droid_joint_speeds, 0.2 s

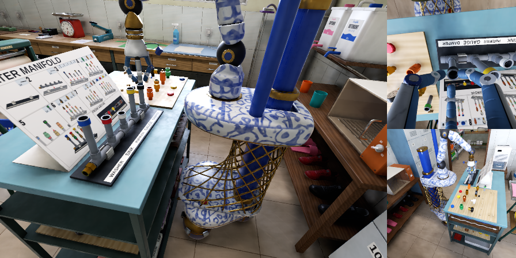R joints 12 11 28 121 -5 49 -36, 405 94 972, -2 2 -100, 58 82 1, 28, tips 0 -22 145, 20 11 146, -19 10 144. Torso joints 523. Base. Camera 99 754 1235, 9 -81 -58, -99 -16 6

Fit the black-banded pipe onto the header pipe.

[0.34, -0.21, -0.14, 0.00, 0.15, 0.18, -0.56, 0.63, 0.000, -0.046, 0.002, 0.039, 0.024, 0.002, -0.036, 0.025, 0.007, 0.000, 0.000, 0.000, 0.00]
